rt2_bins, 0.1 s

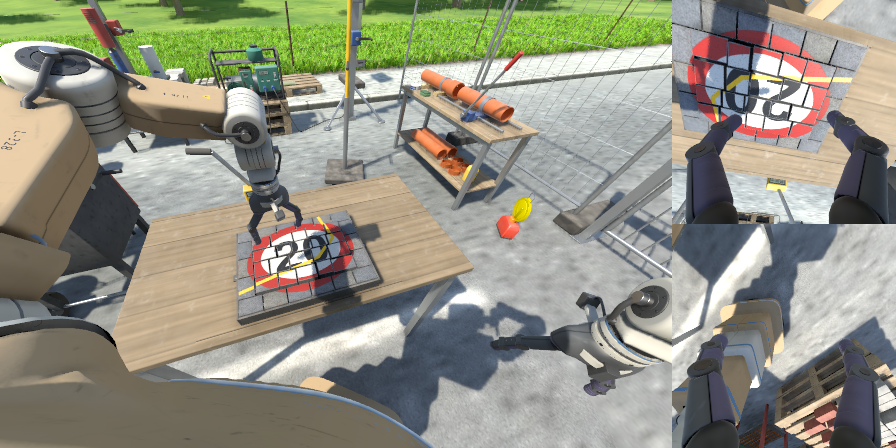R 308 -297 1006, 0 0 -100, -14 -99 0, 126, tips 0 -74 146, 0 74 147. L 416 314 1025, 0 0 -100, -80 61 0, 100, tips 0 59 146, 0 -58 147. Base. Camera 92 28 1487, 64 24 -73, 35 -94 0

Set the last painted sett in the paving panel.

1 128 128 128 128 128 128 0 128 128 128 128 128 128 128 128 128 128 128 128 51 128 128 128 128 128 128 128 128 128
